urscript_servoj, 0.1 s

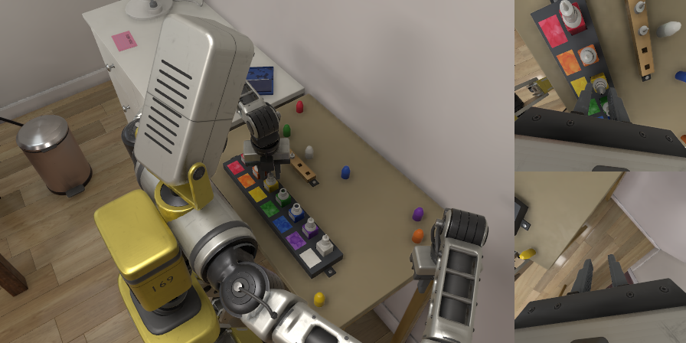R joints 115 77 -104 111 -81 97 -19, 378 -361 130, 0 0 -100, 81 -59 0, 29. L joints 92 36 -87 133 90 -96 -28, 305 106 83, 9 6 -99, 82 -57 4, 29. Torso joints 354. Base. Camera -85 -517 962, 32 56 -76, 83 -55 -6
servoj([2.0068, 1.3358, -1.8227, 1.9444, -1.4155, 1.6945, -0.3327]) # right
rq_move(188) # right
servoj([1.6144, 0.6358, -1.5169, 2.3231, 1.5713, -1.6701, -0.4891]) # left
rq_move(188) # left
set_torso([0.354])
set_base([0.000, 0.000, 0.0000])

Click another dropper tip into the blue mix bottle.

servoj([2.0053, 1.3319, -1.8226, 1.9458, -1.4151, 1.6923, -0.3279]) # right
rq_move(187) # right
servoj([1.6132, 0.6472, -1.5085, 2.3247, 1.5781, -1.6637, -0.4978]) # left
set_base([0.000, 0.000, 0.0003])
